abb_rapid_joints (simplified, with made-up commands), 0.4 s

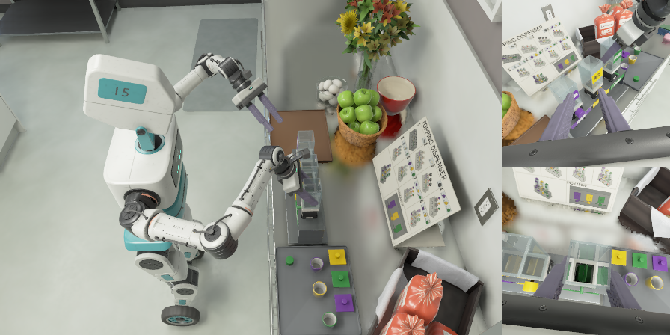R joints 109 28 -91 90 77 -82 63, 613 -111 1144, 55 0 -84, 1 -100 0, 59. L joints 89 58 -51 122 87 -72 25, 491 130 1246, 62 -54 -58, -65 -76 0, 45. Torso joints 399. Base. Camera 442 -866 2283, -3 61 -79, 100 0 -4
T_ROB_R: MoveAbsJ [108.9,27.6,-91.2,89.5,77.4,-81.9,62.6], v10, fine, tool0;
T_ROB_R: g_MoveTo 58.5;
T_ROB_L: MoveAbsJ [88.6,58.5,-51.2,122.0,87.2,-72.0,25.4], v10, fine, tool0;
T_ROB_L: g_MoveTo 44.5;
Set_torso [398.7];
Set_base [0.0,0.0,0.0];

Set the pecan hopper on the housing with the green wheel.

T_ROB_R: MoveAbsJ [108.0,28.0,-91.6,90.4,76.4,-81.3,63.4], v30, fine, tool0;
T_ROB_R: g_MoveTo 54.5;
Set_base [0.1,0.0,0.0];
